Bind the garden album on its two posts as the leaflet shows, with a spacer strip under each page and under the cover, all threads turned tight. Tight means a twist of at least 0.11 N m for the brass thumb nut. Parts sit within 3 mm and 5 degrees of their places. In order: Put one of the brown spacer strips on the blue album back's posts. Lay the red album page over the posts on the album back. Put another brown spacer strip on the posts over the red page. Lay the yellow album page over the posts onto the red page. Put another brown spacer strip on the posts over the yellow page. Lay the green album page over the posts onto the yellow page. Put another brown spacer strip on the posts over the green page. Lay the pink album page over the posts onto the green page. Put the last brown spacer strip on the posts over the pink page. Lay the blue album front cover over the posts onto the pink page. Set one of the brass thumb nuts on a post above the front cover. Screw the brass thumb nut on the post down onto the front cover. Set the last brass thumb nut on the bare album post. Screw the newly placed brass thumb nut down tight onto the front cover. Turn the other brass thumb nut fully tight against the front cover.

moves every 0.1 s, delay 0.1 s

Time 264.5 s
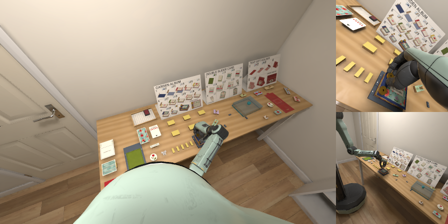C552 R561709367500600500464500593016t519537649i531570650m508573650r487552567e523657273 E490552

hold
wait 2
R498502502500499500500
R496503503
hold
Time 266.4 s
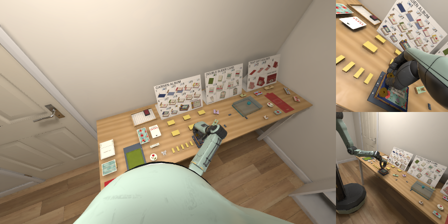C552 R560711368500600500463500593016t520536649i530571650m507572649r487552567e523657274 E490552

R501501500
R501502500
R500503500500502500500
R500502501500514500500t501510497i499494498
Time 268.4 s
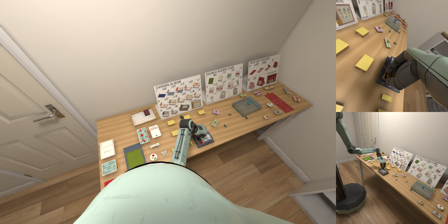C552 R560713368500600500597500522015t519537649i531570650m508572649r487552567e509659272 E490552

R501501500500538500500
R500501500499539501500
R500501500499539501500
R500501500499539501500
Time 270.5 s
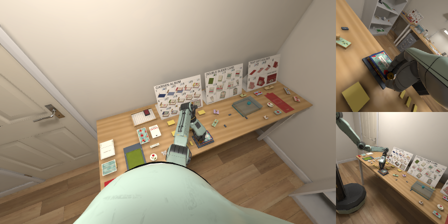C552 R561713368500600500570500428030t519531649i530579650m508580650r487549574e516644304 E490552

R499501500500466499500r500500503
R498500499500459499500
R499500499500458499500
R500500499500459499500
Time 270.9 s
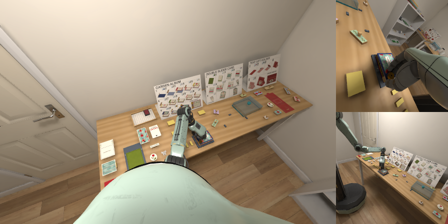C552 R560713368501600499594499465029t519532649i531580650m508580650r487548579e512652291 E490552

R500500499501460499500
R500500500501462500500
R500500499501465500500
R500500499501468500500
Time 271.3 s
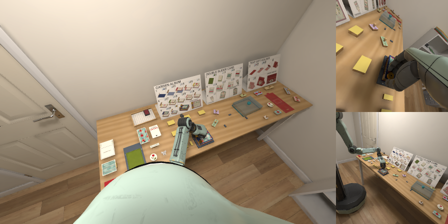C552 R560713368502600500597499525029t519532649i531580650m508580650r487548579e509659273 E490552

R500501499501470500500
R501500500501471500500
R501500500501472500500
R500500500501473500500
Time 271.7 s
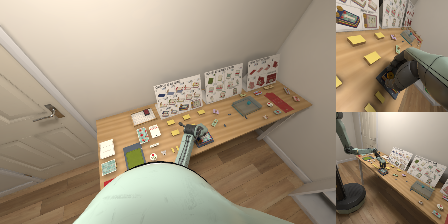C552 R560713368501600501575498567029t519532649i531580650m508580650r487548579e509661264 E490552

R500500500500474500500
R500500500500474500500
R501500500500474500500
R501500500500473500500
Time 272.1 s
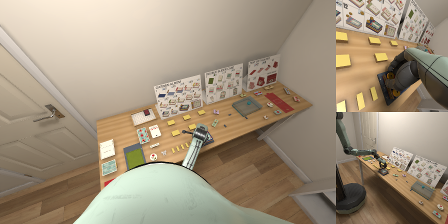C552 R560713368501600501541498591029t519532649i531580650m508580650r487548579e511661262 E490552

R500500500500473501500
R500500499500472501500
R501500500500470500500
R501500500500468500500
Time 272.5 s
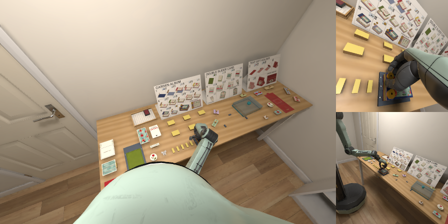C552 R560713368500600502500498600029t519532649i531580650m508580650r487548579e516660266 E490552

R501500500500466501500
R500500500499463501500
R500500500499460500500
R500500500499458500500
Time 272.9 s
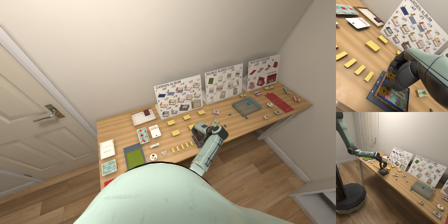C552 R560713368499600502449498586029t519532649i531580650m508580650r487548579e526655277 E490552

R500500500499459500500
R500500500499460500500
R500499500499465500500t500503500i500497500m500497500
R500499500499480500500t500506500i500494500m500494500
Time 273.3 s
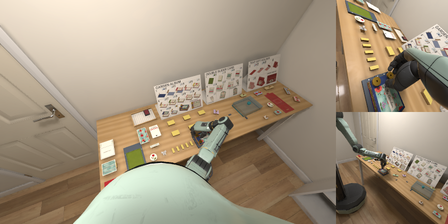C552 R560713368499600502408498540029t520532649i531580650m508580650r487548579e539644293 E490552

hold
R499500498499499500500t500505500i500495500m500494500
Rt500502499i499498499m500499499
R500500500t501506498i499497499m500499499r500500498
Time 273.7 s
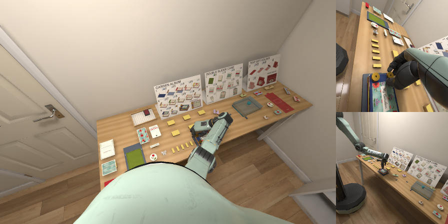C552 R560713368498600501403498522018t519537649i531575650m508574650r487548579e541639298 E490552

R500500501499504500500i499498499r500500496
R500499500500518500500t501506498m500498499
R500498499500531500500r500500496
R499499499500538500500t501506499i500496499m500497499r500500497
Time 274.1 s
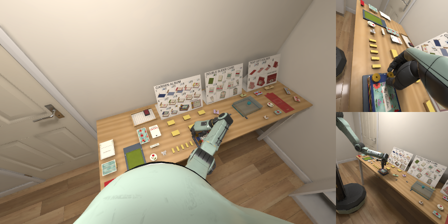C552 R560713368498600500406498534017t519538648i531574650m508574649r487548576e540642295 E490552

R499499500501540500500t501507499i500495499r500500497
R499500500501540500500t501508498m500497499r500501497
R500500500500539499500t501509498m500497499r500501497
R500500500500537499500t502510498i499495499m500496499r500501497
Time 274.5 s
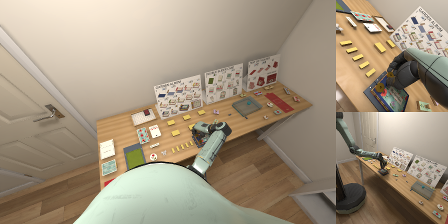C552 R560712368498600501442498581016t519538649i531573650m508573649r487549572e529654279 E490552

R499499500501535499500r500501497
R499499501501534499500t502510497i499494498
R500500501501532499500
R500500501500529499500r500502499
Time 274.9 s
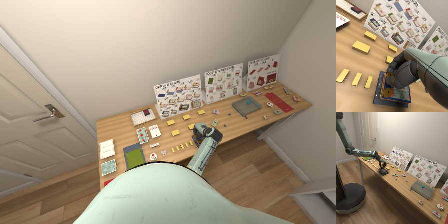C552 R560712368500600501493499600015t519539649i531573650m508572650r487550568e517659268 E490552

R499500501500528499500
R500500501501527499500
R500500500500526499500
R500499501500526500500
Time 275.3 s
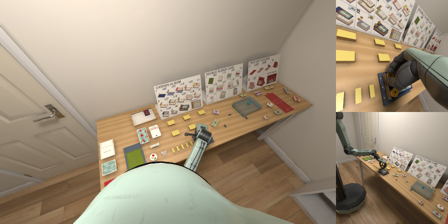C552 R560713368500600502537498593015t519538648i531573650m508572649r487552567e511661262 E490552

R500500501500526500500
R500500501500526499500
R500500501499527499500
R500500501499529500500
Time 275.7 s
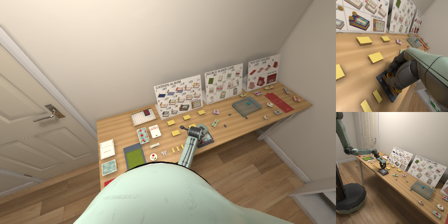C552 R560712368501600502570498571015t519538648i531573650m508572649r487552567e509661263 E490552

R500500501500531500500
R500500501500533499500
R501500501499534500500
R501500501499536500500
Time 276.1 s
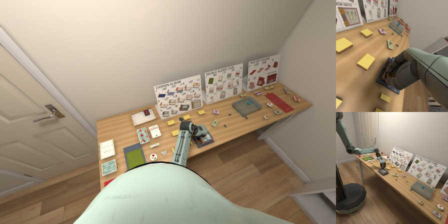C552 R560712368502600502595498530015t519538648i531573650m508572649r487552567e509659271 E490552

R501500501499538500500
R501499501499539500500
R501499501498540500500
R501500501498540501500
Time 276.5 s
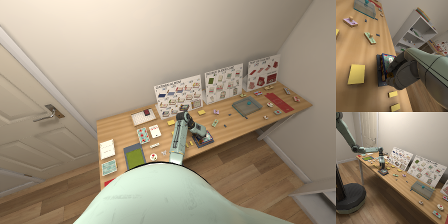C552 R560713368502600501596498474015t519538648i531572650m508572649r487552567e511654287 E490552

R501500501499538501500t503509498i499497499m500498499
R501500500499524500500t501503500i500499500m500499500
R501499500499509500500t500499500i500501500m500500499
Rm500501500
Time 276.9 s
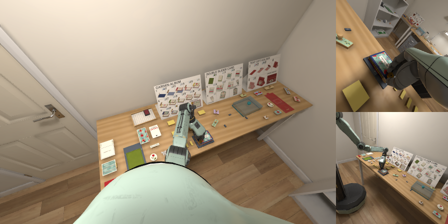C552 R560713368502600499571498430016t519538649i531572650m508572649r487552567e515644304 E490552

Rt501500500i500501500
Rt501500500i500501500m500501500
Rt501498500i500503500m500503500
Rt501496499i500506500m500507500r500499503
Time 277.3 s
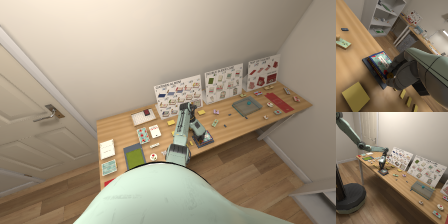C552 R560713368502600499570498428019t518535649i531573650m508573649r487552567e516644305 E490552

Rt501496499m500506500r500499506
Rt500498500r500499506
Ri499501500r500499506
Rt500501500r500498505
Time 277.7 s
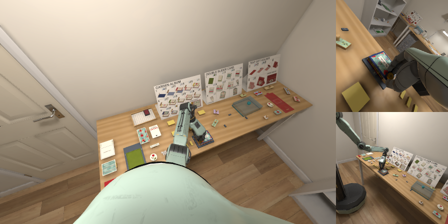C552 R560713368502600499570498428029t519532648i531579650m508580649r487551573e516644305 E490552

Rt500501500r500498505
hold
hold
R499501500500482501500r500500501
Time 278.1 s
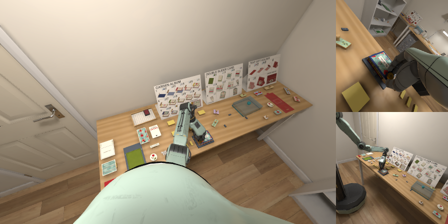C552 R560713368502600499570498428028t519532648i530579650m508580649r487549579e516644305 E490552

R499501500500464501500
R499501498500458500500
R499500499501457499500
R500500499501458499500
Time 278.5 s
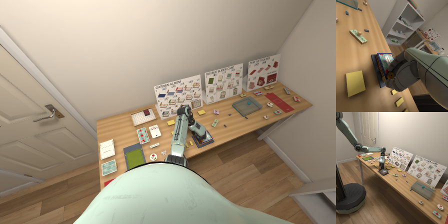C552 R560713368501600499593499464028t519532648i530579650m508580649r487549579e512652292 E490552

R500500499500460500500
R500500500500462500500
R500500500501465500500
R499500499501467500500
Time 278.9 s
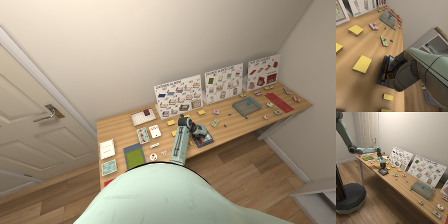C552 R560713368501600499597499525028t519532648i530579650m508580649r487549580e509659273 E490552

R499500499501470500500
R500500500501472500500
R500500500501472500500
R500501499501473500500
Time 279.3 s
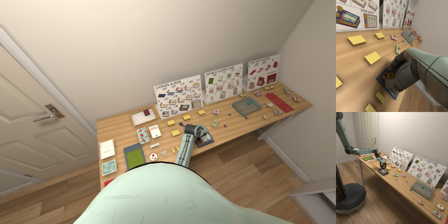C552 R560713368501600500575499566028t519532648i530579650m508580649r487549580e509661264 E490552

R501500500501473500500
R500500500501474500500
R500500500500474500500
R501500500500473501500
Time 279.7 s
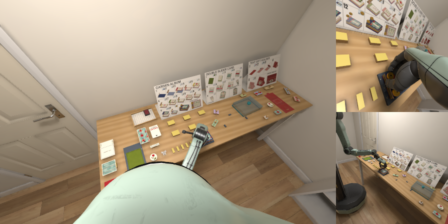C552 R560713368501600502541498591028t519532648i530579650m508580649r487549580e510661262 E490552

R501499500500473501500
R500500500500472500500
R500500500500470500500
R500500500500468500500
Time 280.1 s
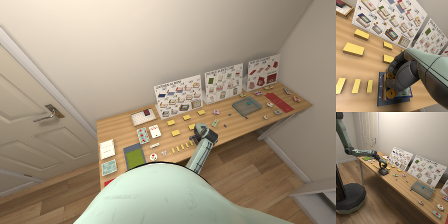C552 R560713368501600502500498600028t519532648i530579650m508580649r487549580e516660266 E490552

R501500500499466501500
R501500500499463501500
R501500500500460500500
R500500500499458500500
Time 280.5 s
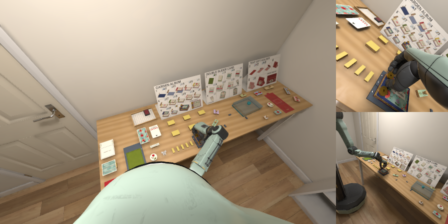C552 R560713368499600502449498586028t519532648i530579650m508580649r487549580e526655277 E490552

R500500500499459500500
R500500500499461500500
R499499500499465500500t500501500i500499500m500499500
R499499500499480500500t500504500i500496500m500496500
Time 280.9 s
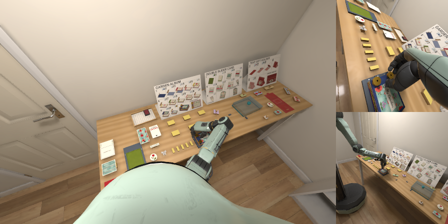C552 R560713368499600502408498540028t519533648i530579650m508580649r487549580e538644293 E490552

R500499500499494500500
Rt500504500i500496500m500496500
R500499499499500500500t500499500i500496500m500496500
Rt500498500i500496500m500496500
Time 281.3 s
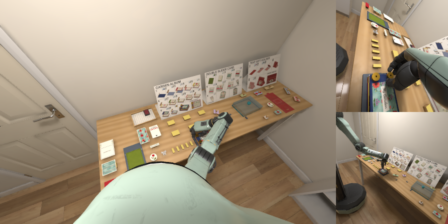C552 R560713368498600501403498523021t519536649i530575650m508576649r487549580e541640299 E490552

Rt500502500i500499500m500501500
Rt501507499i500499499m500500499r500500498
Rt501508498i500498499r500500496
Rt500505499i500498499
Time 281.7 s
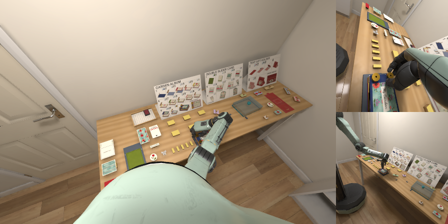C552 R560713368498600500403498523019t519536649i531574650m508574649r487549579e542639299 E490552

R500500500500504500500t500505499i499496499m500498500r500500496
R499500500500517500500t500506499r500500497
R500499500500531500500t501506499m500497500r500500497
R500499500501538500500t501507498i499496499m500497499r500501497
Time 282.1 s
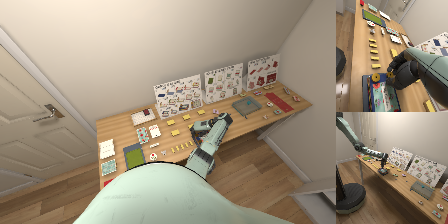C552 R560713368498600500406498534017t519537648i531574650m508574649r487549574e540642295 E490552

R499500500501540500500t502508498i499495499r500501497
R499500500500540500500t502509498r500501497
R499499500500539500500m500497499r500501497
R499499500501537499500
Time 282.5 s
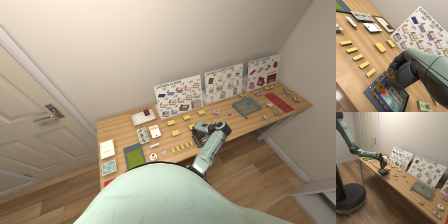C552 R560713368498600501442499581017t519537648i530573650m508573649r487550570e529653280 E490552

R499500500501536499500r500501498
R500500500501534499500
R500499501501531499500
R500500501500529499500
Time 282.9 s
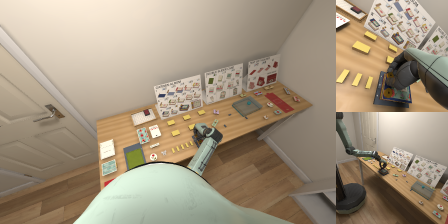C552 R560713368499600502494498600017t519537649i530573650m508573649r487551568e517659268 E490552

R500500501500528499500
R500499501500527499500
R500499501500526500500
R500500501500526500500
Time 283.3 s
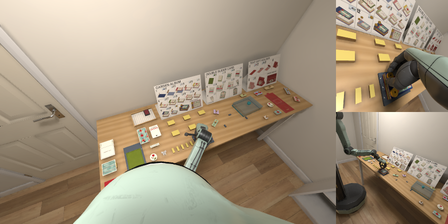C552 R560713368500600501537499593017t519537649i530573650m508573649r487551567e511661263 E490552

R500500501500526499500
R500500501500527499500
R500500501500527499500
R500500501500529500500
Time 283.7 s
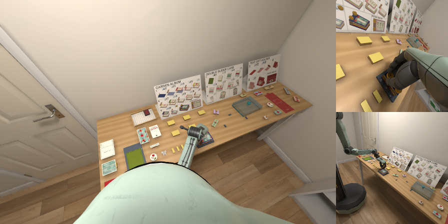C552 R560713368501600502571498571017t519537649i530573650m508573649r487551567e509661263 E490552

R500500501499531500500
R500500501499532500500
R500500501499534500500
R500500501499537500500
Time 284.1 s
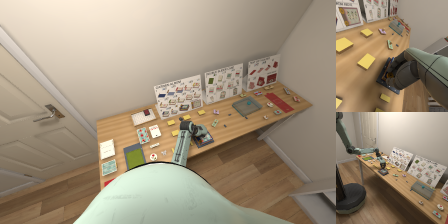C552 R560713368501600502595498531017t519537649i530573650m508573649r487551567e509659271 E490552

R501499501499538500500
R501499501499539500500
R501500500498540500500
R501500500498540501500
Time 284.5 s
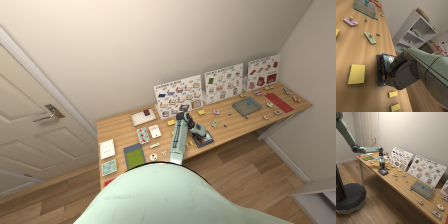C552 R560713368502600501596498474017t519537649i530573650m508573649r487551567e511654287 E490552

R501500501499538501500t502508498i500497499r500501500
R501500500499525500500t501503499i500499499m500499499r500501500
Rt500499500i500501500m500500499r500499500
R500500499499501501500m500501500r500499500
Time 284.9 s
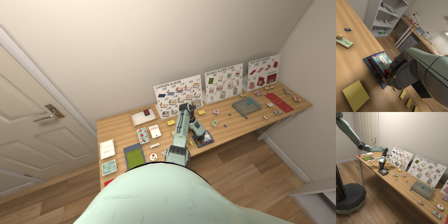C552 R560713368502600500571498429017t518537649i531573650m508573649r487552567e515644304 E490552

Rt501500500i500501500
Rt501499500i500502500m500501500
Rt501498500i500503500m500503500
Rt500496500i500504500m500504500
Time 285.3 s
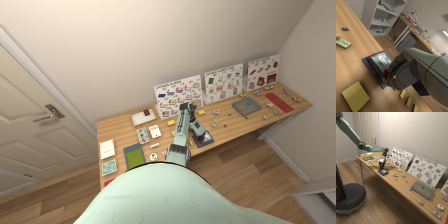C552 R560713368502600499570498429020t518535649i531574650m508574649r487551567e515644305 E490552

hold
Rt500499500i500503500r500499504
R500500500500498500500m500501501r500498507
R500500501500485500500t501501500m500501501r500497508
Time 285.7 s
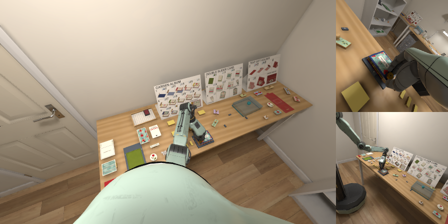C552 R560713368502600499570498429028t518531649i531578650m508578649r487550568e515644305 E490552

R500500500500469500500r500499507
R499500499500460500500r500500505
R499500499500458500500
R499500499501458500500r500500502
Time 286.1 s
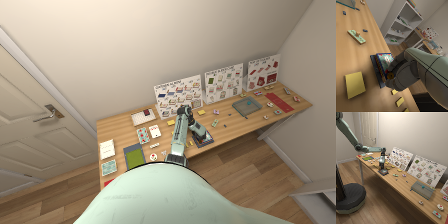C552 R560713368501600499592498462028t519532649i531580650m508579650r487548578e512651292 E490552

R500500499501460500500
R500500499501462500500
R500500500501464500500
R500500500501467499500
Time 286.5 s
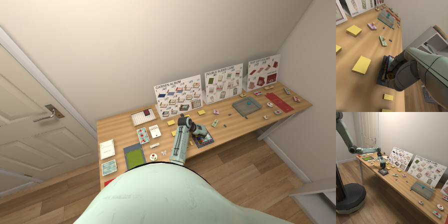C552 R560713368501600500597499522028t519532649i531580650m508579650r487548580e509659274 E490552

R500500500501470500500
R500501499501471500500
R500500500501472500500
R500500500501473500500
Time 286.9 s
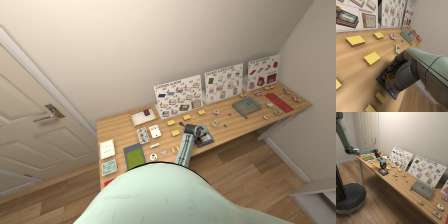C552 R560713368502600501576498565028t519532649i531580650m508579650r487548580e509661264 E490552

R500500500501474500500
R500500499500474500500
R500500500500474501500
R501500500500473501500
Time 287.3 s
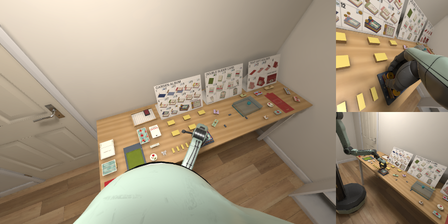C552 R560713368502600501543498590028t519532649i531580650m508579650r487548580e510661262 E490552

R501500500500472500500
R500500500500472500500
R500500500500471500500
R501500500500469501500
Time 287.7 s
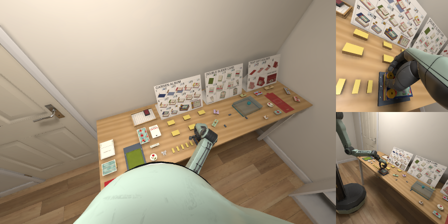C552 R560713368501600502502498600028t519532649i531580650m508579650r487548580e515660266 E490552

R501500500500466501500
R500500500500464500500
R500500500499461500500
R500500500499458500500
